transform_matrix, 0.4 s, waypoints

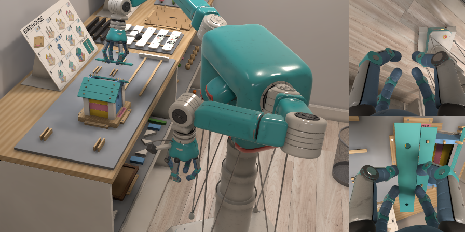R 418 -365 200, 19 29 -94, 95 17 25, 36, tips 0 -24 123, 26 0 123, 0 25 123, -25 0 123. L 387 359 216, 0 0 -100, 70 -72 0, 26, tips 0 19 123, 20 0 123, 0 -20 123, -20 0 124. Base. Camera 743 1270 1083, -28 -78 -57, -95 31 4
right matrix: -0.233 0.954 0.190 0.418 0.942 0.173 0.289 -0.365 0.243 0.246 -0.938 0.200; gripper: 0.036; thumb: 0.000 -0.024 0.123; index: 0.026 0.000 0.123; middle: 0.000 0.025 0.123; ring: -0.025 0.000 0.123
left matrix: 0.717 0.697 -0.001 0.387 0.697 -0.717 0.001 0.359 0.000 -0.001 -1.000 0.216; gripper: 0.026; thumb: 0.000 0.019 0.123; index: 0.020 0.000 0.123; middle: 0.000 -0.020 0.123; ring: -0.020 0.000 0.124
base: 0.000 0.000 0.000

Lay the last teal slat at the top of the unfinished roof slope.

right matrix: -0.243 0.944 0.222 0.460 0.928 0.159 0.337 -0.314 0.283 0.288 -0.915 0.192; gripper: 0.021; thumb: 0.000 -0.014 0.119; index: 0.011 0.000 0.117; middle: 0.000 0.011 0.117; ring: -0.011 0.000 0.118
left matrix: 0.717 0.697 -0.002 0.388 0.697 -0.717 0.000 0.359 -0.001 -0.002 -1.000 0.217; gripper: 0.027; index: 0.021 0.000 0.123; middle: 0.000 -0.021 0.123; ring: -0.020 0.000 0.122
